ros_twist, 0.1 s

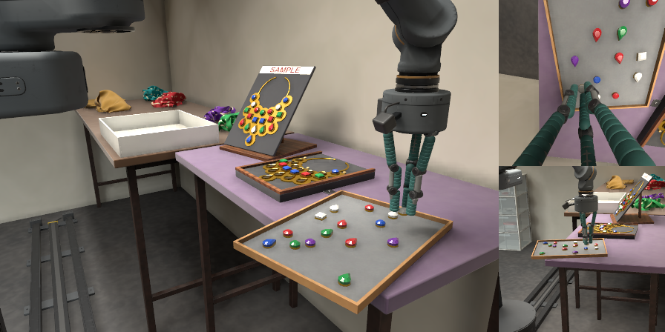R 622 -258 58, 0 0 -100, -80 60 0, 16. Camera 98 -652 325, 46 84 -30, 87 -49 -3

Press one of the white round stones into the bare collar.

twist: {linear: {x: 0.040, y: 0.199, z: 0.036}, angular: {x: 0.00, y: 0.02, z: -0.07}}
gripper: {position: 0.010}
